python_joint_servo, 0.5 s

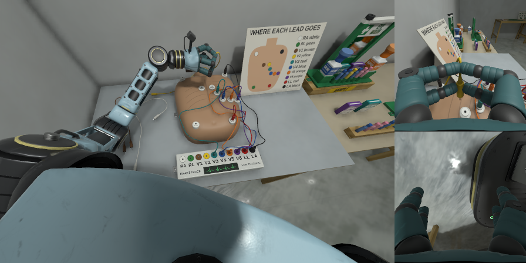R joints -43 7 0 59 -164 19 75, -52 -290 429, -5 0 -100, -5 100 0, 112, tips 19 -66 131, 19 66 131, -19 66 131, -19 -66 131. L joints 26 28 -14 95 94 -53 36, 597 110 1026, 51 -85 -14, -86 -51 -1, 0, tips 19 4 108, 19 -6 107, -19 -11 108, -19 10 107. Torso joints 678. Base. Head 20 62. Camera 111 22 1359, 44 16 -88, 33 -94 0
right.servo_j([-0.754, 0.115, 0.006, 1.023, -2.854, 0.326, 1.312])
right.gripper.move(0.112)
right.move_thumb(0.019, -0.066, 0.131)
right.move_index(0.019, 0.066, 0.131)
right.move_middle(-0.019, 0.066, 0.131)
right.move_ring(-0.019, -0.066, 0.131)
left.servo_j([0.457, 0.492, -0.240, 1.653, 1.632, -0.919, 0.631])
left.gripper.move(0.000)
left.move_thumb(0.019, 0.004, 0.108)
left.move_index(0.019, -0.006, 0.107)
left.move_middle(-0.019, -0.011, 0.108)
left.move_ring(-0.019, 0.010, 0.107)
torso.move(0.678)
base.move(0.000, 0.000, 0.000)
head.move(0.341, 1.082)

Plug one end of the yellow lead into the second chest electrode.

right.servo_j([-0.754, 0.115, 0.006, 1.022, -2.853, 0.325, 1.312])
left.servo_j([0.421, 0.382, -0.203, 1.436, 1.844, -1.061, 0.252])
left.gripper.move(0.001)
left.move_thumb(0.019, -0.004, 0.101)
left.move_index(0.019, 0.007, 0.096)
left.move_middle(-0.019, 0.003, 0.097)
left.move_ring(-0.019, -0.003, 0.097)
head.move(0.339, 1.082)
